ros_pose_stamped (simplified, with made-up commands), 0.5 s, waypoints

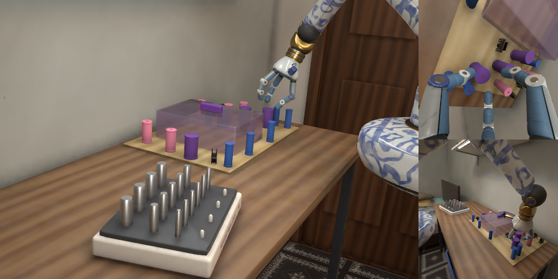R 578 -244 99, 33 30 -90, 95 -8 32, 54, tips 0 -35 146, 30 17 146, -30 17 146. Base. Camera 36 1164 445, 45 -84 -31, -87 -49 6
pose: {position: {x: 0.5784, y: -0.2438, z: 0.0992}, orientation: {x: 0.700, y: 0.678, z: 0.226, w: 0.007}}
gripper: {position: 0.0538}
thumb: {thumb_x: 0.0000, thumb_y: -0.0351, thumb_z: 0.1463}
index: {index_x: 0.0303, index_y: 0.0172, index_z: 0.1461}
middle: {middle_x: -0.0302, middle_y: 0.0174, middle_z: 0.1461}
base: {forward: 0.0000, left: 0.0000, turn_left: 0.000}

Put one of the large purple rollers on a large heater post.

pose: {position: {x: 0.5789, y: -0.2445, z: 0.0531}, orientation: {x: 0.699, y: 0.678, z: 0.226, w: 0.007}}
gripper: {position: 0.0405}
thumb: {thumb_x: 0.0000, thumb_y: -0.0273, thumb_z: 0.1462}
index: {index_x: 0.0240, index_y: 0.0135, index_z: 0.1461}
middle: {middle_x: -0.0255, middle_y: 0.0143, middle_z: 0.1461}
base: {forward: 0.0002, left: 0.0001, turn_left: 0.000}
